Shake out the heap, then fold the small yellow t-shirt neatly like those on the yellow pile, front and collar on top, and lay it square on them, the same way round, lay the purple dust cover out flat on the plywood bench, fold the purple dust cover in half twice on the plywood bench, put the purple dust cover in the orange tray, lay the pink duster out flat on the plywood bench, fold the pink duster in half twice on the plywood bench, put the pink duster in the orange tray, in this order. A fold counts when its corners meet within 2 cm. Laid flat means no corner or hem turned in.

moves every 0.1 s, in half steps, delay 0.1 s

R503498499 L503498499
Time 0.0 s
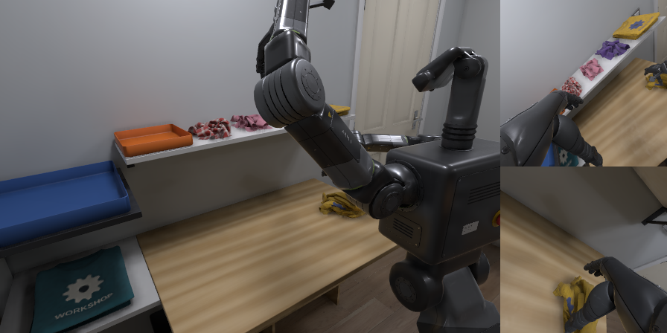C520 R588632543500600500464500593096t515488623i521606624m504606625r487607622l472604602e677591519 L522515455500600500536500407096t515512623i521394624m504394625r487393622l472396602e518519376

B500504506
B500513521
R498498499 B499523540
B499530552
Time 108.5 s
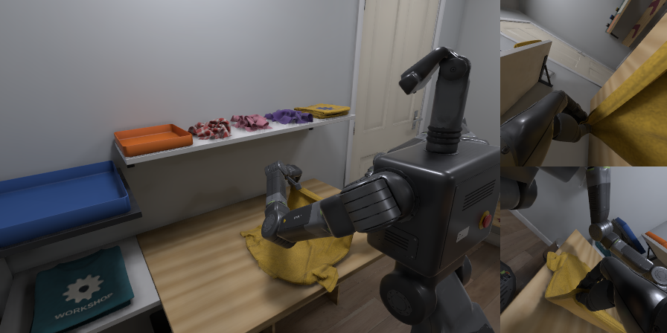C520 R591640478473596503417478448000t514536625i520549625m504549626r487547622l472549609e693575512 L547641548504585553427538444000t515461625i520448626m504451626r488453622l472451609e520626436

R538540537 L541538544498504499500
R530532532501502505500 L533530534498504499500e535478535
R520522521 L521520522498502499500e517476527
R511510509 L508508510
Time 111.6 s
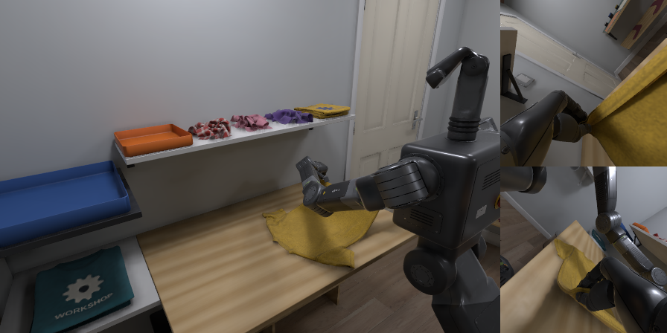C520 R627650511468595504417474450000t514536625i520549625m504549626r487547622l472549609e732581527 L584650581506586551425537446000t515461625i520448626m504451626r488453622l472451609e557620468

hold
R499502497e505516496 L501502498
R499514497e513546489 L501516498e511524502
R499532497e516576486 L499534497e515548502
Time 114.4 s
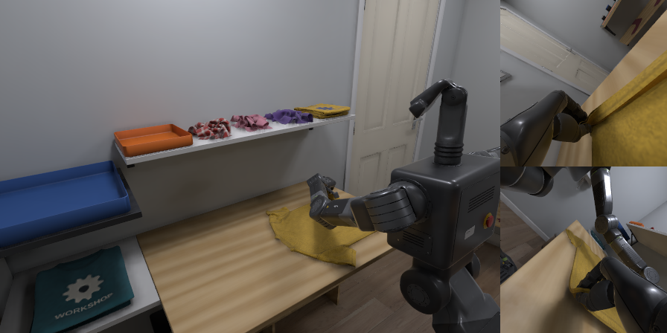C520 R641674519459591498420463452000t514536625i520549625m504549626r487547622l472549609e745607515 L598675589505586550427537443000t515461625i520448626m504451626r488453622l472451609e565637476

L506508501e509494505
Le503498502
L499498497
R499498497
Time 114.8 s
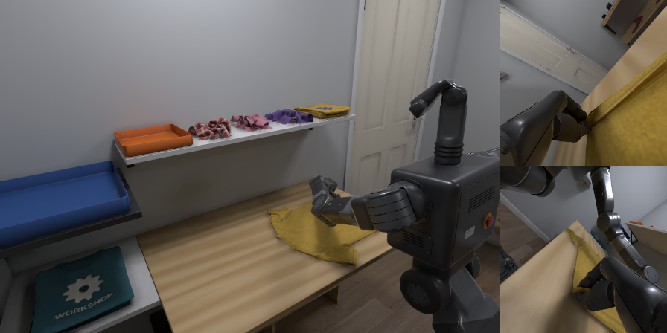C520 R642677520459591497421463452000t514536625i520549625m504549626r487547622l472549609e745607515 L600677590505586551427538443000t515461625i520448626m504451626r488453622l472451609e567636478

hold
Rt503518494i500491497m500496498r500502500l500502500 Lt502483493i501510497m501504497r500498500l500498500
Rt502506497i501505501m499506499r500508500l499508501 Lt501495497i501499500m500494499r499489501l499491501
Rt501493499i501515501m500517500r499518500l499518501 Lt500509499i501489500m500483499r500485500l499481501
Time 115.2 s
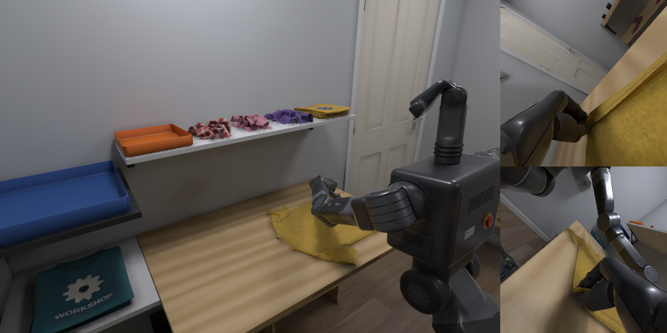C520 R642677520459591497421463452000t514536625i520549625m504549626r487548622l472550609e745607515 L600677590505586551427538443000t516461625i521448626m504451626r488452622l472450609e567636478

Rt501488500i500520501m500515500r500520500l500521500 Lt499515499i500484500m500481499r500483500l500480500
Rt501485501i500518499m500514500l501514499 Lt499517500i500481499m500484500r501490499l501487499
Rt500492501i500510499m500508500 Lt500509500i500489499m500493500r500491500l501494499
Rt500497500i500503499l501502499 Li500496499r500495500
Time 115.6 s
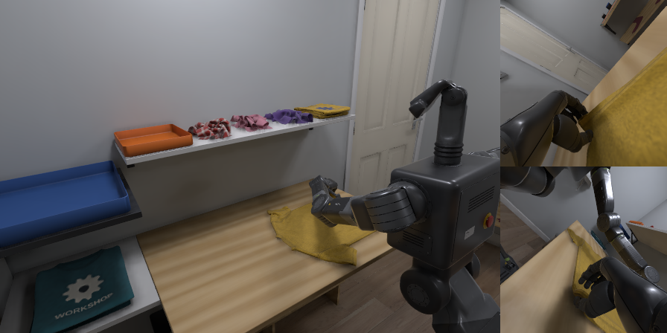C520 R642677520459591497421463452027t515525625i521568626m504566625r487569622l472570610e745607515 L600677590505586551427538443029t515475624i521431626m504431625r488435622l472430609e567636478

Rm500502500 Li500501500
Lt500501501
hold
R504498500 L504496500
R515496507 L513492506
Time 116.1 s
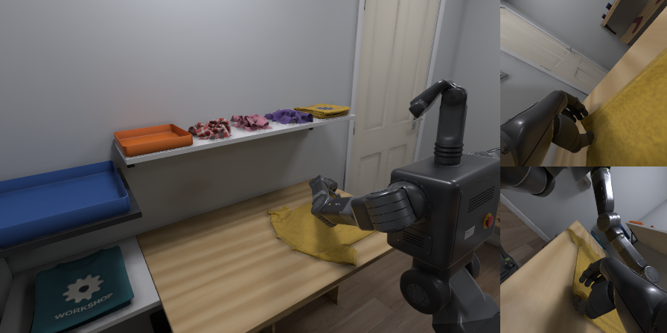C520 R642677520459591497421463452031t515524625i521569625m504570625r487570622l473572609e745607515 L600677590505586551427538443030t515476624i521431626m504430625r487430622l472429609e567636478

R528496515 L523490512
R539494521 L531490514t501500500e530468520
R539482521 L525480508e511470516
R530462516 L514460499t500499500e478478505
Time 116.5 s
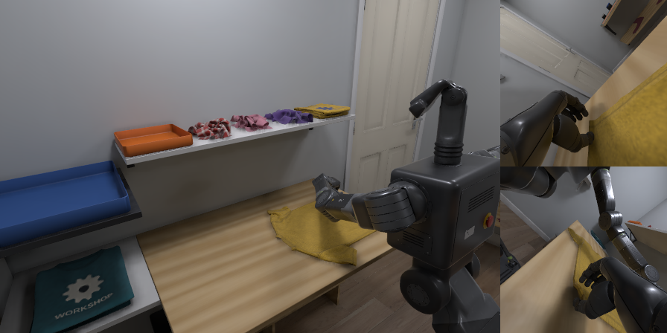C520 R649676524459591497421463452031t515524625i521569625m504570625r487570622l473572609e747604513 L605676593505586550427537443031t515476625i521431626m504430625r487430622l472429609e571632480

R517452510499504497500t500495500i500505500m500506500r500506500l500506500 L507452488500498500500t500505500i500495500m500495500r500495500l500494500e454482498
R505454503497512493500t500493500i500507500m500507500r500508500l500508500 L505452480497494501500t500507500i500492500m500493500r500492500l500492500e445472497
R497460498496518488500 L505456477496490500500e447462498
R498464496496520488500m500503500 L502458473494490499500e449454499
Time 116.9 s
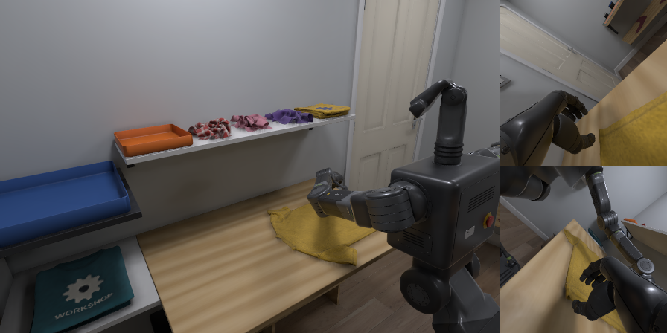C520 R652668526462592498417464457041t515519625i521575625m504575625r487576622l473578609e749596510 L607667591503587550428536441041t515481625i521425626m504425625r487425622l472422609e563628481

R498464496496522488500 L497460470494490499500e450456498
R495466497496522488500 L493460465494490499500
R493468496497522486500 L491462462491488499500
R492468498497520486500 L486460461491488499500
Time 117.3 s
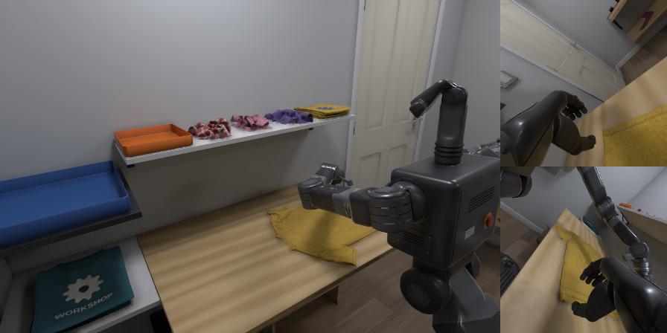C520 R652661526470595500409471471045t515517625i521576625m504577625r487577622l473579609e751591507 L606660585499589546433534434045t515483625i521423626m504423625r487422622l472421609e552619480

R492470498496522488500 L482460456494490499500
R490474496496522488500 L480464453494490499500
R490478494496522488500 L477466449493490500500
R488480493496520488500 L474468447493490500500
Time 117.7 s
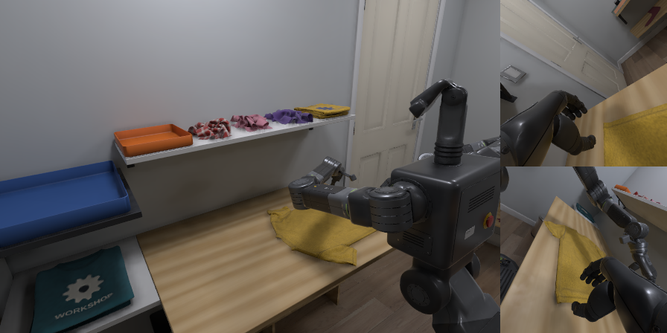C520 R651656526479598501403479486045t515517625i521576625m504577625r487577622l473579609e751587505 L603652576496591542439531427045t515483625i521423626m504423625r487422622l472421609e543617476

R486482492496520488500 L469470444493490500500
R484486492496522488500 L468472441493490500500
R484490492496520488500 L471476445493490500500
R485494493496516491500 L476482455
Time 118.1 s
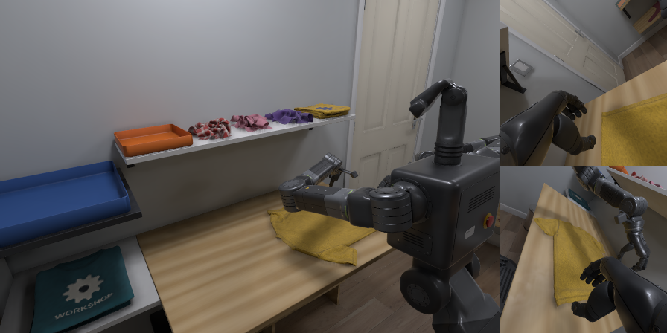C520 R648653525488599501401488501045t515517625i521576625m504577625r487577622l473579609e750587507 L596647564493593537444527422045t515483625i521423626m504423625r487422622l472421609e534615470

R491496495499510495500 L484488472497496501500
R497498498 L494494487
hold
hold
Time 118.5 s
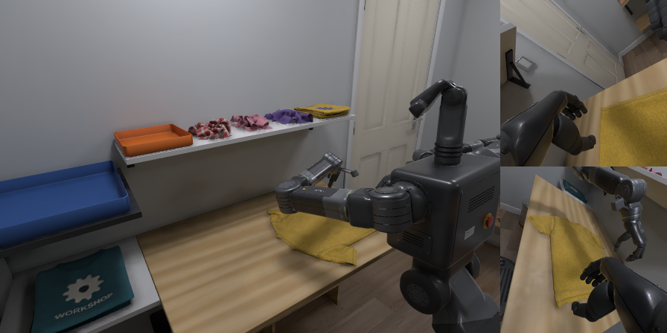C520 R647653524491600500401491507045t515517625i521576625m504577625r487577622l473579609e750590509 L594645559492593535446526420045t515483625i521423626m504423625r487422622l472421609e530614466

hold
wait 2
R497498498 L497498498
R497496498
hold
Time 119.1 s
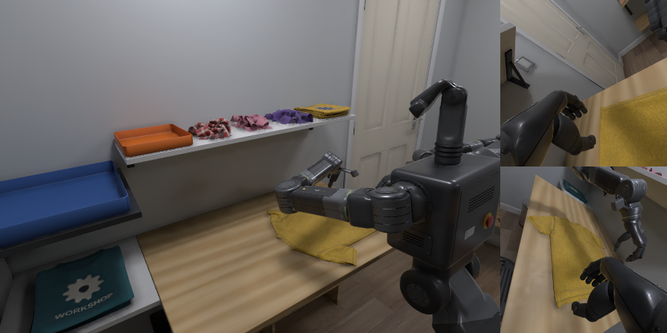C520 R647653524491600500401491507045t515517625i521576625m504577625r487577622l473579609e750591509 L594645559492593535446526420045t515483625i521423626m504423625r487422622l472421609e530614466

hold
hold
R486498515501506498500t500506500i500496500m500495500r500495500l500494500 L480498497497494498500t500493500i500506500m500505500r500505500l501505500
R474498535499514497500 L462500498495488497500
R458500557499522497500t500506500i500496500m500495500r500495500l500494500 L437502499493482496500i500506500m500505500r500506500l500505500
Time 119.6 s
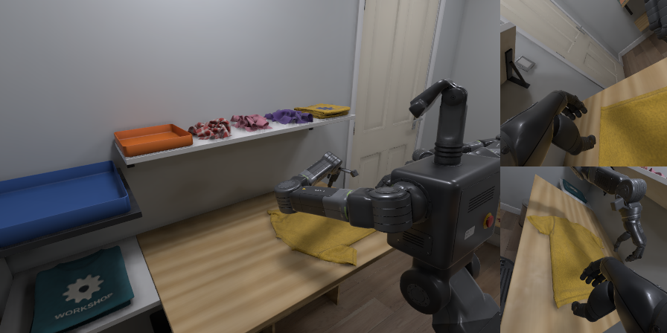C520 R646652525491600500401492508043t515518625i521576625m504576625r487577622l473578609e749593510 L593645559492594534447525419043t515482625i521424626m504424625r487423622l472422609e530614466

R452500567499526497500t500505500i500496500m500495500r500495500l500495500 L427504500491478495500t500495500i500505500m500505500r500506500l500505500
R446500573500530496500i500496500m500495500r500495500 L420504500490474494500t500498500i500502500m500501500l500505500
R445500574500532496500i500496500 L421504499491474492500t500492498i500505499m500502499
R448500574500530496500t500504499i500499500m500499500 L423508500491474495500t500498499i500502499m500501500
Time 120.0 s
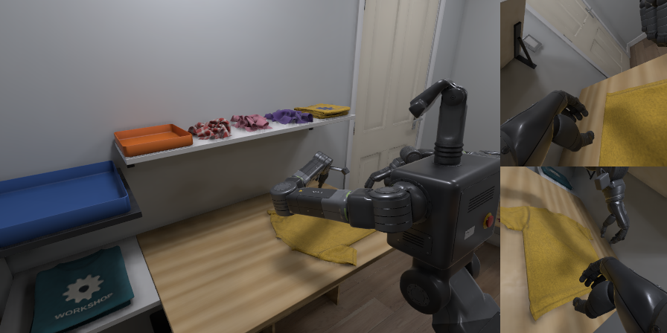C520 R637653539494600500404494526030t515525625i521570625m504569625r487570622l473571609e740614519 L579646559491596528461522411029t515475625i521431626m504431625r487431622l473429609e526614462

R449500572500530496500t500501500i500499500 L425508501491476495500t500493499i500505499m500502500
R450502570500530496500i500499500 L426510502491476495500t500503501i500499501
R450504570500530496500 L425512501491474495500t500500501i500500501m501500500
R453504570500530496500m500499500 L426516502491474495500t500504500i500498500m500501500
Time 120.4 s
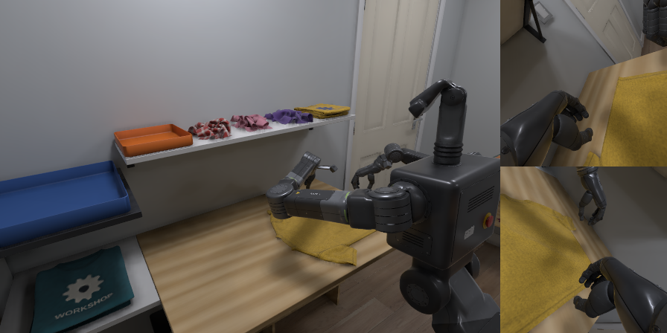C520 R627654554497600500411497546026t515527624i521568625m504568625r487568622l473570609e724627528 L563648560491598520478517404021t515470624i521435625m504432625r487432622l473430609e523614459

R453504570500530496500 L425516504491474495500t500502500i500499500
R452506571502530497500 L425518504490476494500
R452510571501528498500 L425520504490476494500e498494499
R449518576501526498500 L420528505493476493500
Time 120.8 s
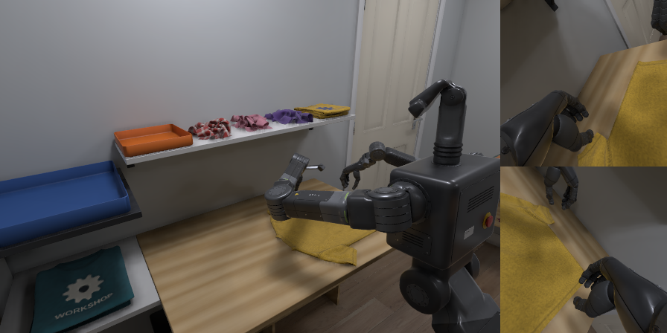C520 R617655569500600500423500564026t515527625i521567625m504567625r487568622l473570609e708632534 L548652560492599511497511401025t515473624i521433626m504433625r487432622l473430609e522615457

R447528580503526499500 L415536509494476494500
R448538578503526499500 L417546510494476491500
R455546571502526501500 L427552509494476491500
R469552551502524501500 L446558504493478493500
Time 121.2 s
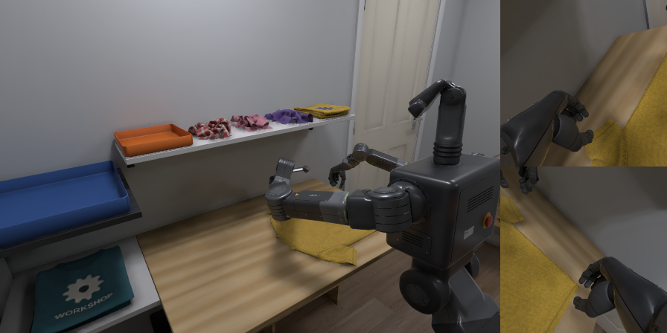C520 R606661585501600499436501577026t515527625i521567625m504567625r487568622l473570609e692634537 L531660562497600505514505401026t515473624i521432626m504433625r487432622l473430609e523616458

R481558531503522502500e465514495 L468558502494480494500
R492552514504514500500 L487552499
R500544504 L497542498500494500500
R501524498 L501524498
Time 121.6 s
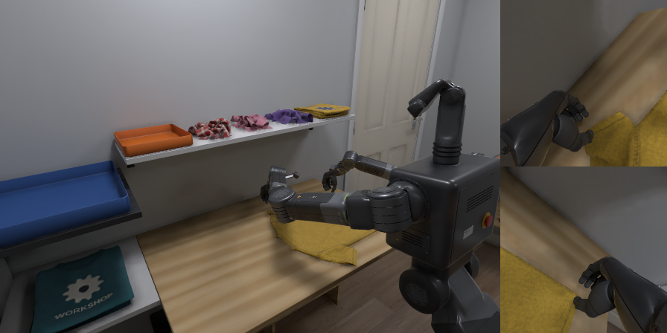C520 R601672593500600500448501586026t515527625i521567625m504567625r487568622l473570609e684636537 L523672563501600500527500404026t515473624i521432626m504433625r487432622l473430609e526620461

R501508498500500500500
hold
R501498498
hold
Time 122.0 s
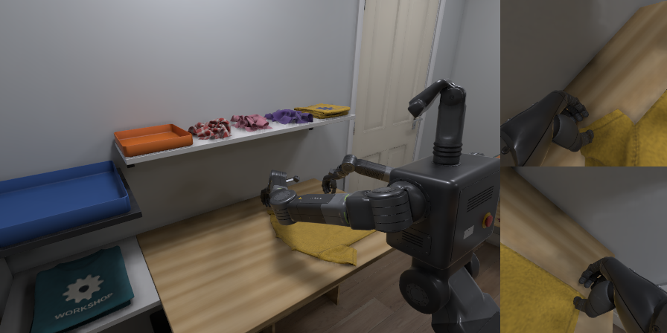C520 R601676593501600500448500586026t515527625i521567625m504567625r487568622l473570609e683638536 L523676563501600500528500404026t515473624i521432626m504433625r487432622l473430609e527621461

hold
hold
R503496499
L501496498
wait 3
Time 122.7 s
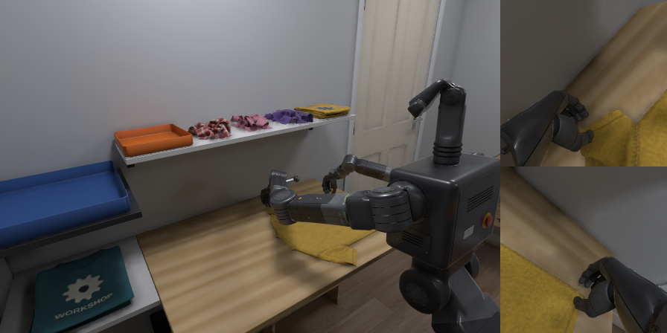C520 R602676594501600500448500586026t515527625i521567625m504567625r487568622l473570609e684638536 L523675563501600500528500404026t515473624i521432626m504433625r487432622l473430609e527621461

R501500498 L499502497
R501508498 L499508497
R501514498 L501514498
R499518497 L501516498
R499514497 L501514498
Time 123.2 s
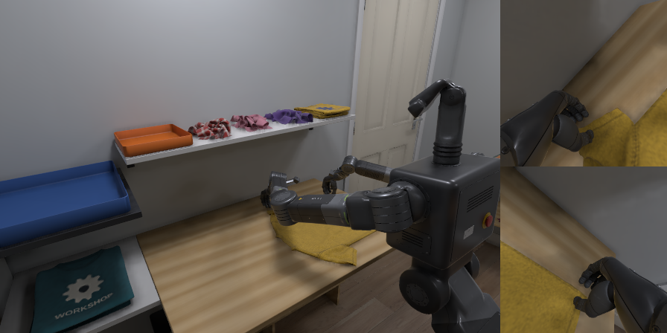C520 R602678594501600500448500586026t515527625i521567625m504567625r487568622l473570609e684638536 L523678563501600500528500404026t515473624i521432626m504433625r487432622l473430609e528622461

R499510497 L502510497
R501506498 L502506497
L501506498
Rt500499500
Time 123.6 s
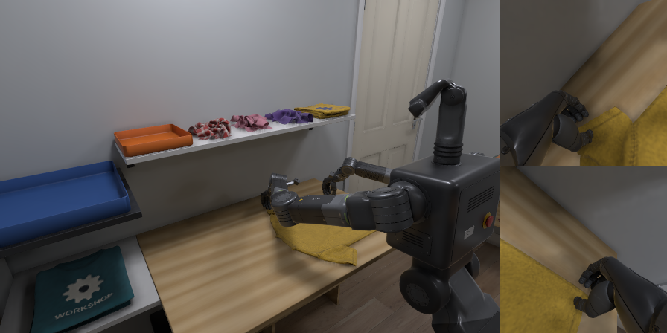C520 R602679594500600500448500586026t515527624i521567625m504567625r487568622l473570609e684639535 L523679563501600500528500404025t515473624i521432626m504433625r487432622l473430609e528623461

R501506498 Lt500501501
R502506497t500501500r500496500l500496500 L500506496t501499500i500502499r500505500l500505500
R503506495t501506499i500498500m500498500r500494500l500494500 L501506494t501494499i500505499m500501500r500506500l500506500
R504506493t500502500i500499500r500498500l500499500 L501506491t501496500i500505500m500504500r500504500l500504500
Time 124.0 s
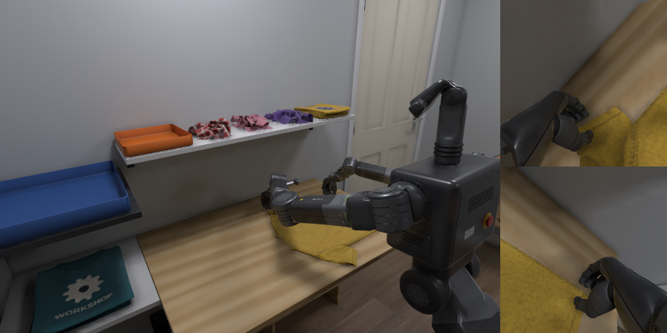C520 R602679593500600500448500586025t515527624i521567625m504567625r487566622l473568609e683639535 L523679563501600500528500404024t514473624i521434625m504433625r487434622l473433609e529623461

R504504493t500503500i500496500m500496500r500498500l500498500 L501506491m500504500
R505504491t500503500i500496500m500495500r500495500l500496500 L501504491t500497500i500503500m500504500r500506500l500505500
R505504491i500496500m500495500 L502506489t500497500i500505500m500504500
R506504490t500502501i500496500m500495500r500494500l500495500 L503506488i500505500m500504500r500506500l500505500
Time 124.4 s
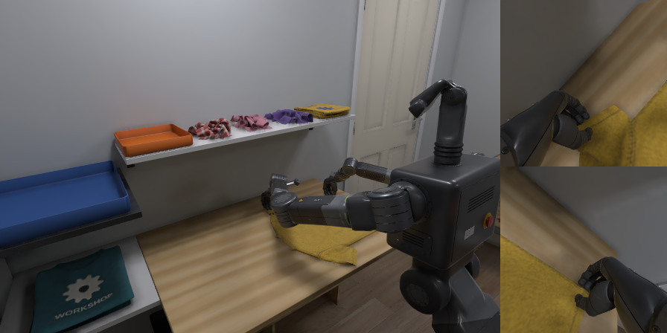C520 R602679592500600500448500586015t515532624i521563625m504562625r487561622l472564609e684640535 L523679562501600500528500404015t515468624i521438625m504437625r487440622l472438609e528623460

R506504490t500501501i500496500m500495500r500494500l500496500 L504504486t500498501i500504500m500505500r500506499l500505500
R506504490t500501501i500496500m500495500r500494500l500496500 L503504488t500499501i500505500m500505500r500506500l500505500
Rt500501501i500495500m500494500r500494500l500495500 Lt500499501i500505500m500505500r500506500l500506500
Rt500501501i500495500m500494500r500494500l500495500 Lt500498501i500506500m500505500r500505500l500506500
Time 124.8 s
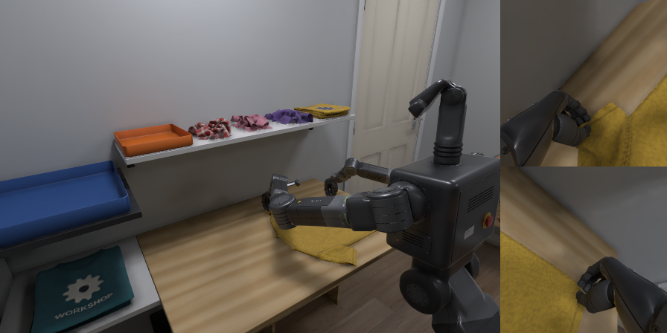C520 R603679591500600500448500586005t515538623i521559625m504556626r487554622l472558609e686640535 L524679560501600501528500404004t515462624i521443626m504443625r487447622l472444609e526624458

Rt500502501i500495500m500494500r500494500l500495500 Lt500498501i500507499m500505500r500505500l500506500
Rt500503501i500495500m500494500l500495500 Lt501497501i500508499m500505500
Rt500504500i500494500m500494499l500495500 Lt501495500i500507498m500506500
Rt500506500i500493499l500496500 Lt501494499m500506499
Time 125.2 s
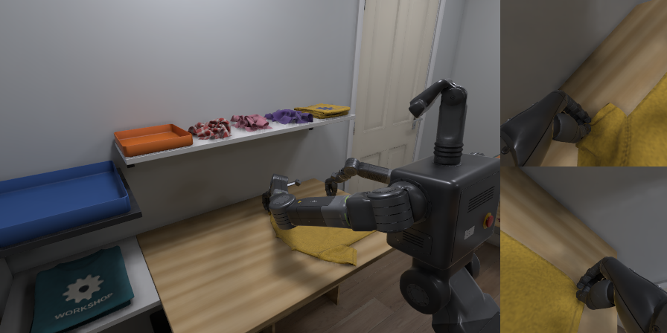C520 R603679591500600500448500586000t515540625i521555626m504551627r487547622l472552609e686640534 L524679560501600501528500404000t514461625i522448626m504448626r487452622l472451610e526624458

Rt500505500i500492498 Lt501496499m500502499
Rt501510497m501494498 Lt502488496i499508497m501504497
Rt501517493i499490496m501493496 Lt502482494i498511496m501505497
Rt502522491i498488495m501492495 Lt503479492i498513495m501507497
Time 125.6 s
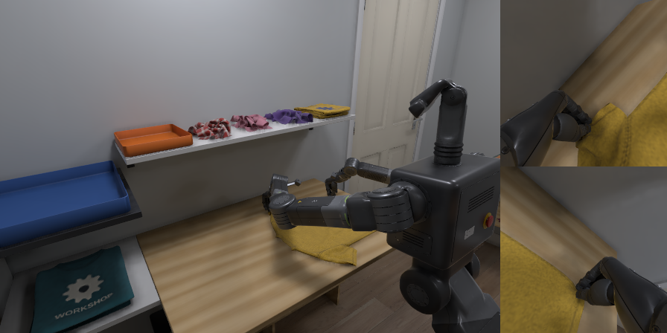C520 R603679591500600500448500586000t515540626i522552626m504550627r487547622l472549609e686640535 L524679560501600501528500404000t514460625i522450626m504449626r487453622l472451609e526624458

Ri498488495 Lt503479492
Rt502521492m501492496
R503504499 L499504497
R503500499 L500496496i496511495
R504494498500500500500 L501486494
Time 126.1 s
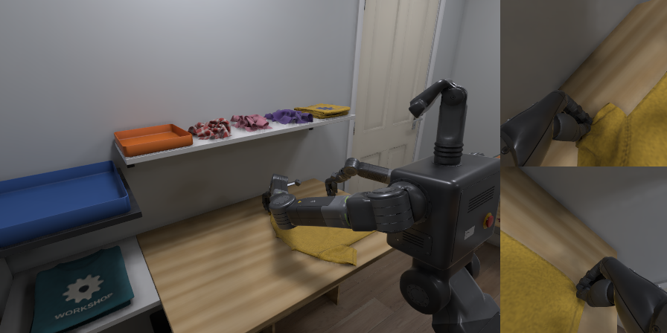C520 R603679591500600500448500586000t515541625i521552626m503549627r487547622l472549609e686640535 L524679560501600500528500404000t514459625i524451625m504449626r487453622l472451609e526624458

R503488495502500501500 L504474493502498501500
R504484493503500502500 L505466491503498502500
R504480493505500503500 L509464489506496501500
R505482491507500504500 L509464485508496502500
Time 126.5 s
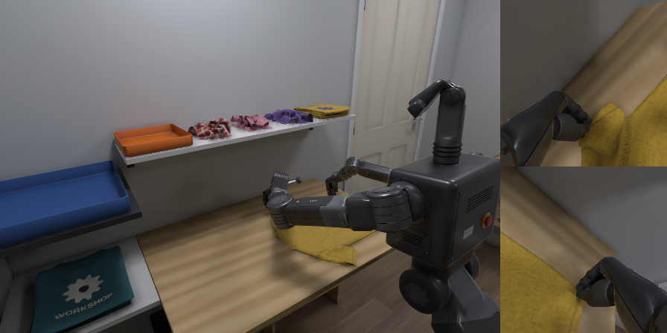C520 R604677590499600501448499586000t515541625i521552626m504549627r487547622l472549609e687640535 L525675559500600502529502404000t513458624i521450626m504449627r487453622l472451609e524623457

R505484489509500505500 L510468483508496502500
R505488489507500504500 L511472486507496504500
R504490493505500503500 L510478487505496503500
R503494495 L506486490
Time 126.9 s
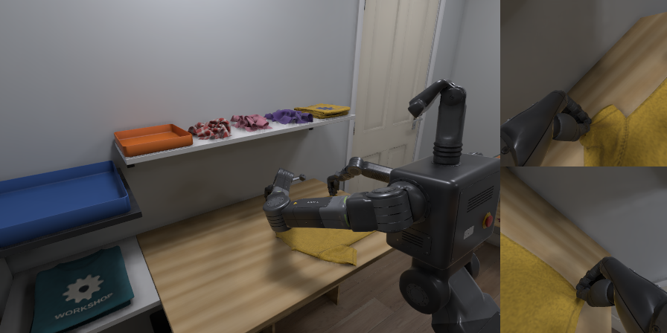C520 R605674589496600506448493585000t515541625i521552626m504549626r487547622l472549609e691640534 L527668557497600507532508405000t513458624i521449626m504449627r487453622l472451609e521622452

R502496497502500501500
hold
hold
hold
L501496498
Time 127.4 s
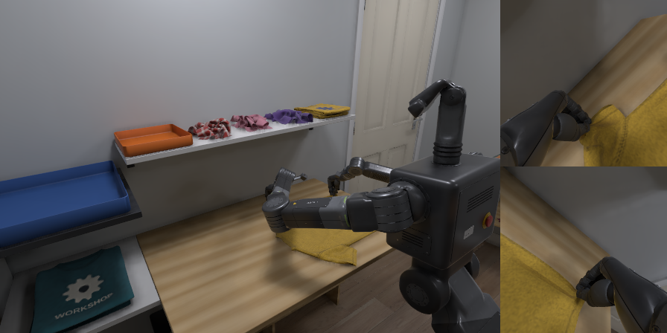C520 R605674588496600507449492585000t515541625i521552626m504549626r487547622l472549609e692641533 L527668556497600507532508406000t513458624i521449626m504449627r487453622l472451609e520622451

hold
hold
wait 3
R503492495502500501500 L504484493503500499500
R504486493 L509468485
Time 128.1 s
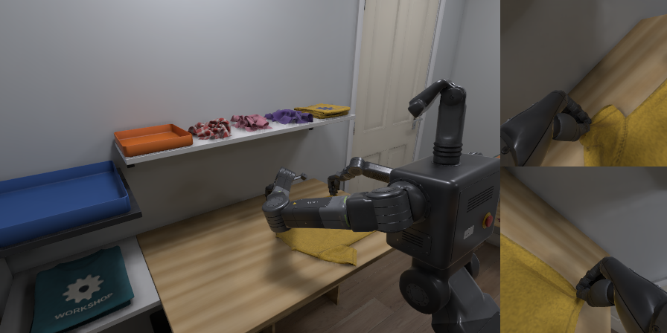C520 R605674588496600507448492585000t515541625i521552626m504549626r487547622l472549609e692641533 L527667556497600508532508406000t513458624i521449626m504449627r487453622l472451609e520622451

R507480488503500502500 L515454476504500500500
R508476484505500503500 L520448468505500503500
R511476481505502503500 L525450463506500501500e478482475
R511478481505502503500 L526456462506500501500
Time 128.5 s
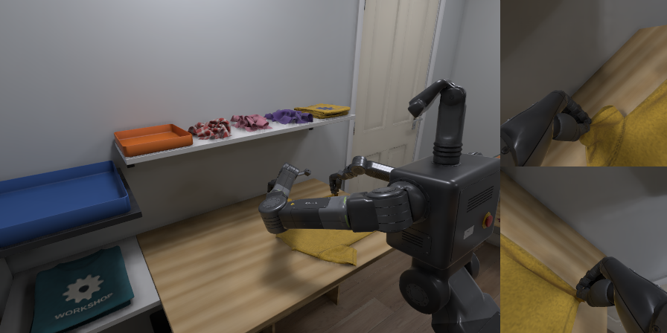C520 R606670586494599510449488585000t515541625i521552626m504549626r487547622l472549609e694640533 L531658551496599511532512406000t513458624i521449626m504449627r487453622l472451609e517620448

R511482478505500503500 L526466457506500501500
R514484478505500503500 L529472452506500501500
R516486474505500503500 L532478447506500501500
R515488472507500504500 L535480446506500501500
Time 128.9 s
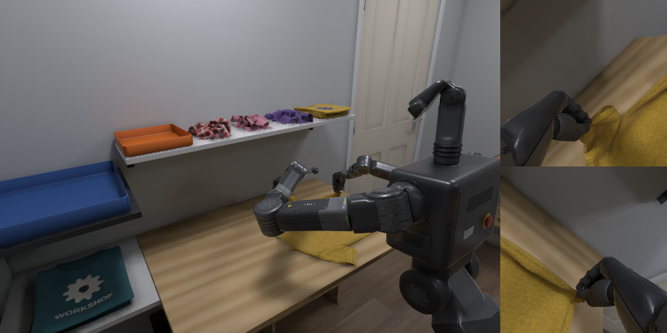C520 R609667582492599514450484585000t515541625i521552626m504549626r487547622l472549609e698641532 L536652542495599516532517407000t513458624i521449626m504449627r487453622l472451609e513618441

R516492474507500504500 L536486445506500501500
R514496473507500504500 L536494445508500502500
R516500474507500504500 L534502444507500504500
R515504472507500504500 L534510444507500504500e493510465
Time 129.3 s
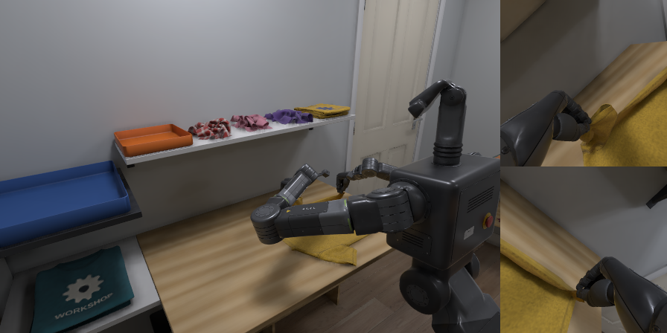C520 R611666577489598519450478584000t515541625i521552626m504549626r487547622l472549609e704642530 L543650532493597522532523408000t513458624i521449626m504449627r487453622l472451609e511620434

R516508474507500504500 L534516444508500502500e495512466
R516510474507500504500 L533522445508500502500e496518465
R516512474507500504500 L532528447508500502500e499524467
R515512476509500505500 L529530452508500502500
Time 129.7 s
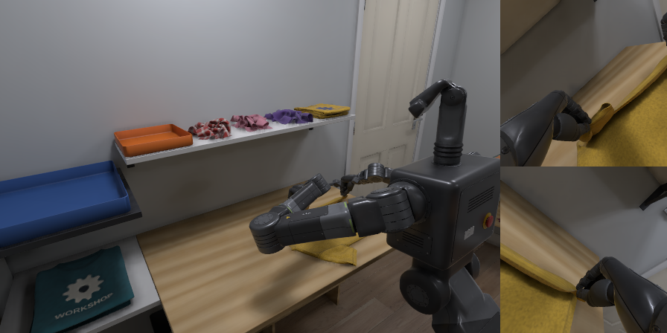C520 R614668572486596523451473583000t515541625i521552626m504549626r487547622l472549609e709643526 L550653521491596527531528409000t513458624i521449626m504449627r487453622l472451609e509623427

R512514480509500505500 L526534453508500502500
R510514480507498504500 L524538456506500501500
R510516483507500504500e521502485 L524546461506500501500
R510520483507500504500 L522552464508500502500
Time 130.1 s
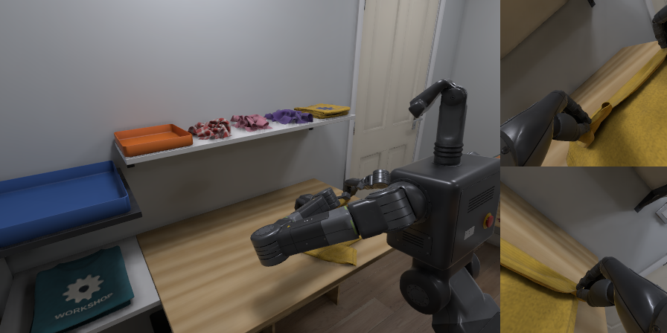C520 R617671568483594529451467581000t515541625i521552626m504548626r487547622l472549609e714645522 L555661512490594532531534411000t513458624i521449626m504449627r487453622l472451609e510628420

R509522485507500504500 L520554468508500502500
R507520485507500504500 L518552471508500502500
R505514489507500504500 L514542478507500504500
R502510492 L508532484e507514485
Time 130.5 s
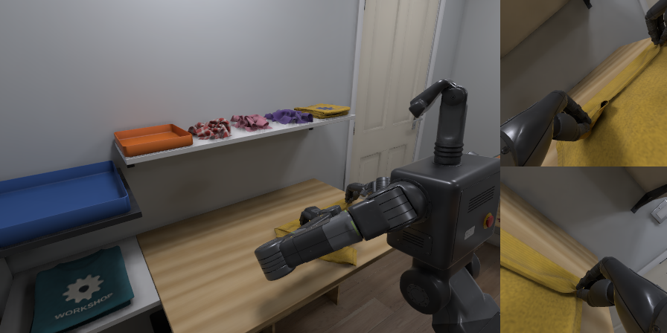C520 R618675566480592533453461579000t515541625i521552626m504548626r487547622l472549609e718646518 L559672506488592537530539413000t513458624i521449626m504449627r487453622l472451609e513635414

R502504497 L504516493502500501500e501504494
R501500498502500501500 Le498500499
L500500500
hold
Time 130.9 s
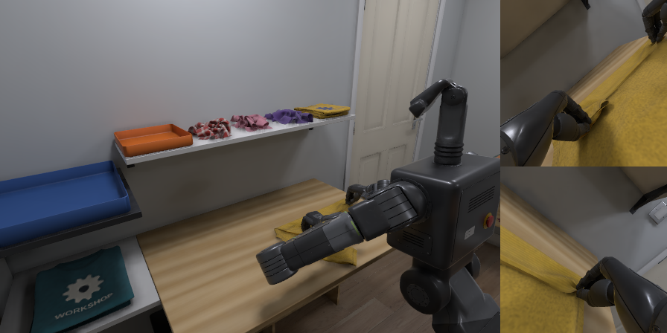C520 R619676565479591535453459578000t515541625i521552626m504548626r487547622l472549609e719647517 L560675505487591538530541414000t513458624i521449626m504449627r487453622l472451609e514637412

R500498500
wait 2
R500500500 L500500500
hold
L500500500
hold
R500498500
hold
R501500498t502517493i499491496m501496497r500502500l500502500 Lt504484494i499510496m500505497r500498500l500498500
R504500493t501504497i500501499m500505499r500510501l499508501 L501500494t503497498i500499499m500496498r500492500l499493500
